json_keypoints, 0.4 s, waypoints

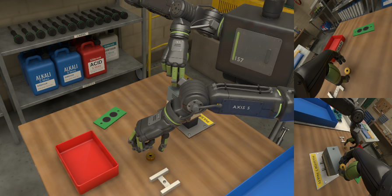R 386 -125 936, 1 1 -100, 89 45 1, 16, tips 15 31 124, 24 58 124, 6 64 126, -10 43 56, -22 42 51. L 604 -62 846, -1 1 -100, -59 81 1, 46, tips 15 -16 124, 24 -77 125, 6 -77 126, -10 -40 66, -21 -39 60. Base. Camera 1013 278 1416, -61 -52 -60, -65 76 0
{"right": {"points": [385.1, -126.0, 1055.5, 370.4, -132.5, 935.3, 402.2, -116.6, 935.8], "thumb": [14.9, 30.6, 123.8], "index": [24.3, 58.3, 123.8], "middle": [5.9, 64.1, 125.5], "ring": [-10.1, 43.3, 55.6], "little": [-21.7, 41.6, 50.7]}, "left": {"points": [604.5, -62.6, 965.9, 584.0, -35.4, 846.2, 623.0, -88.6, 845.6], "thumb": [14.7, -16.1, 124.3], "index": [23.9, -76.9, 125.2], "middle": [6.2, -77.4, 125.5], "ring": [-9.6, -40.3, 65.7], "little": [-21.4, -39.2, 59.7]}, "base": [0.0, 0.0, 0.000]}

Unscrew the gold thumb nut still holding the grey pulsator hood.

{"right": {"points": [388.4, -129.5, 1056.5, 360.2, -142.5, 936.1, 419.1, -113.9, 937.0], "thumb": [13.7, 14.1, 124.1], "index": [25.3, 78.7, 125.0], "middle": [5.8, 77.8, 125.5], "ring": [-10.1, 41.3, 59.6], "little": [-21.7, 40.6, 54.2]}, "left": {"points": [605.4, -63.1, 965.1, 584.8, -35.7, 845.4, 624.0, -89.2, 844.7], "thumb": [14.8, -15.9, 124.2], "index": [23.9, -77.3, 125.8], "middle": [6.3, -77.6, 125.1], "ring": [-9.7, -40.0, 65.5], "little": [-21.2, -39.3, 59.4]}, "base": [-0.1, 0.1, 0.000]}
